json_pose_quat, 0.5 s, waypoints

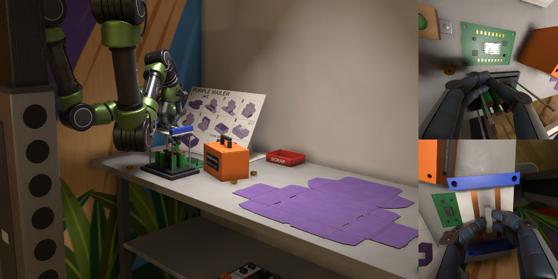R 424 -3 978, -10 -1 -99, -99 -1 10, 6, tips 0 -10 145, 12 13 146, -12 13 146. L 513 63 892, 0 -34 -94, 0 -94 34, 0, tips 0 4 144, 12 -5 146, -12 -5 146. Base. Camera -584 -1236 1285, 68 70 -22, 72 -70 1
{"right": {"position": [0.424, -0.003, 0.978], "rotation": [0.038, 0.711, -0.701, -0.034], "gripper": 0.006, "thumb": [0.000, -0.010, 0.145], "index": [0.012, 0.013, 0.146], "middle": [-0.012, 0.013, 0.146]}, "left": {"position": [0.513, 0.063, 0.892], "rotation": [0.173, 0.985, 0.001, -0.002], "gripper": 0.000, "thumb": [0.000, 0.004, 0.144], "index": [0.012, -0.005, 0.146], "middle": [-0.012, -0.005, 0.146]}, "base": [0.000, 0.000, 0.000]}

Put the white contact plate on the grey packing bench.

{"right": {"position": [0.401, -0.135, 0.980], "rotation": [0.038, 0.653, -0.755, -0.038], "gripper": 0.000, "thumb": [0.000, 0.009, 0.135], "index": [0.012, -0.002, 0.139], "middle": [-0.012, -0.003, 0.139]}, "left": {"index": [0.012, -0.003, 0.145], "middle": [-0.012, -0.003, 0.145]}}
